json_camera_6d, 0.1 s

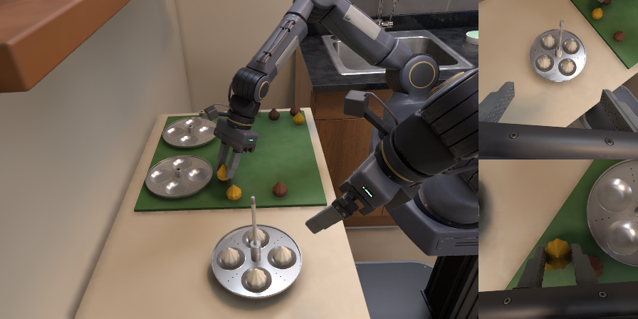R -37 26 944, -28 90 32, -61 -43 67, 32. L 145 61 547, -38 47 79, 65 -47 59, 110. Base. Camera 659, -6 -81 -58
{"right": {"position": [-0.037, 0.026, 0.944], "rotation": [-0.741, 0.006, -0.672, -0.609, -0.429, 0.667], "gripper": 0.032}, "left": {"position": [0.145, 0.061, 0.547], "rotation": [-0.655, -0.745, 0.129, 0.652, -0.471, 0.595], "gripper": 0.110}, "base": [0.000, 0.000, 0.000]}

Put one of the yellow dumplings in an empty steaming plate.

{"right": {"position": [-0.091, 0.024, 0.954], "rotation": [-0.741, 0.000, -0.671, -0.605, -0.433, 0.668], "gripper": 0.031}, "left": {"position": [0.145, 0.061, 0.547], "rotation": [-0.655, -0.745, 0.128, 0.652, -0.471, 0.594], "gripper": 0.110}, "base": [0.000, 0.000, 0.000]}
